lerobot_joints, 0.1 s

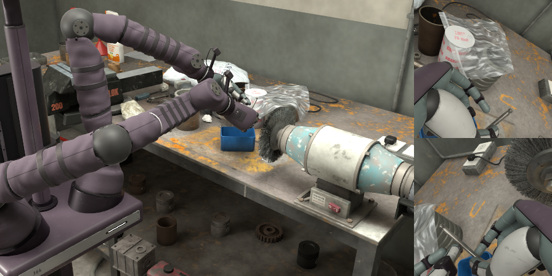R joints -42 79 61 73 -100 43 133, 281 606 1047, -44 73 -53, 90 32 -31, 0, tips 15 33 139, 15 50 141, 7 36 69, -9 35 61, -22 34 55. L joints 65 -32 4 131 10 11 67, 260 624 1092, 85 16 -50, 37 -86 35, 9, tips 15 -24 140, 16 -60 141, 7 -35 80, -9 -32 70, -22 -32 63. Torso joints 453. Camera 1148 -582 1677, -59 68 -44, 75 67 2
{"right_j1.pos": -42.0, "right_j2.pos": 79.2, "right_j3.pos": 61.1, "right_j4.pos": 73.1, "right_j5.pos": -99.7, "right_j6.pos": 42.9, "right_j7.pos": 132.5, "right_grip.pos": 0, "right_thumb_x.pos": 15.2, "right_thumb_y.pos": 32.7, "right_thumb_z.pos": 139.2, "right_index_x.pos": 14.7, "right_index_y.pos": 49.8, "right_index_z.pos": 140.8, "right_middle_x.pos": 7.1, "right_middle_y.pos": 36.3, "right_middle_z.pos": 69.1, "right_ring_x.pos": -8.9, "right_ring_y.pos": 34.5, "right_ring_z.pos": 60.5, "right_little_x.pos": -22.4, "right_little_y.pos": 34.1, "right_little_z.pos": 54.8, "left_j1.pos": 65.4, "left_j2.pos": -31.8, "left_j3.pos": 3.7, "left_j4.pos": 130.8, "left_j5.pos": 9.9, "left_j6.pos": 11.4, "left_j7.pos": 67.5, "left_grip.pos": 8, "left_thumb_x.pos": 15.3, "left_thumb_y.pos": -23.8, "left_thumb_z.pos": 139.6, "left_index_x.pos": 15.5, "left_index_y.pos": -59.6, "left_index_z.pos": 140.6, "left_middle_x.pos": 6.7, "left_middle_y.pos": -35.3, "left_middle_z.pos": 79.8, "left_ring_x.pos": -8.7, "left_ring_y.pos": -32.0, "left_ring_z.pos": 70.3, "left_little_x.pos": -22.4, "left_little_y.pos": -31.5, "left_little_z.pos": 62.9, "t1.pos": 452.7}

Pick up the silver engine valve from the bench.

{"right_j1.pos": -41.8, "right_j2.pos": 79.4, "right_j3.pos": 61.2, "right_j4.pos": 73.3, "right_j5.pos": -99.9, "right_j6.pos": 42.7, "right_j7.pos": 135.3, "right_grip.pos": 0, "right_thumb_x.pos": 15.3, "right_thumb_y.pos": 37.8, "right_thumb_z.pos": 137.8, "right_index_x.pos": 15.8, "right_index_y.pos": 43.1, "right_index_z.pos": 138.1, "right_middle_x.pos": 6.9, "right_middle_y.pos": 36.2, "right_middle_z.pos": 69.4, "right_ring_x.pos": -8.9, "right_ring_y.pos": 34.6, "right_ring_z.pos": 60.4, "right_little_x.pos": -22.4, "right_little_y.pos": 34.1, "right_little_z.pos": 55.2, "left_j1.pos": 67.4, "left_j2.pos": -29.7, "left_j3.pos": 7.0, "left_j4.pos": 130.8, "left_j5.pos": 10.3, "left_j6.pos": 9.0, "left_j7.pos": 68.8, "left_grip.pos": 8, "left_thumb_x.pos": 15.3, "left_thumb_y.pos": -23.1, "left_thumb_z.pos": 139.5, "left_index_x.pos": 15.5, "left_index_y.pos": -59.8, "left_index_z.pos": 140.6, "left_middle_x.pos": 6.6, "left_middle_y.pos": -35.5, "left_middle_z.pos": 79.5, "left_ring_x.pos": -8.8, "left_ring_y.pos": -31.8, "left_ring_z.pos": 70.2, "left_little_x.pos": -22.4, "left_little_y.pos": -31.9, "left_little_z.pos": 62.9, "t1.pos": 452.7}
